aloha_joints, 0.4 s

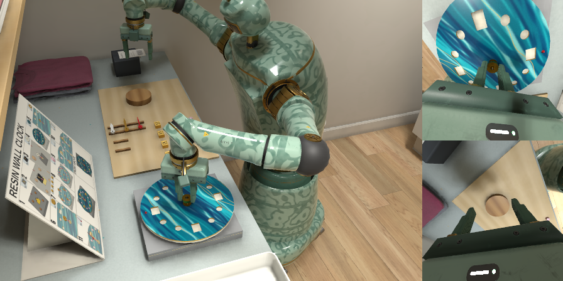R joints 146 62 -102 108 -115 129 -66, 502 -320 164, 1 0 -100, -92 40 -1, 80. L joints 147 71 -118 108 142 -115 134, 505 390 80, -2 0 -100, 88 -48 -1, 24. Torso joints 127. Base. Camera 676 1110 820, -25 -76 -60, -95 31 1
[2.565, 1.237, -2.057, 1.879, 2.472, -2.010, 2.340, 0.22, 2.542, 1.081, -1.781, 1.880, -2.011, 2.250, -1.158, 0.73, 0.127, 0.000, 0.000, 0.000]

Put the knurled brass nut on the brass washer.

[2.545, 1.243, -2.056, 1.886, 2.445, -1.986, 2.328, 0.13, 2.542, 1.081, -1.781, 1.880, -2.011, 2.250, -1.158, 0.73, 0.127, 0.000, 0.000, 0.000]
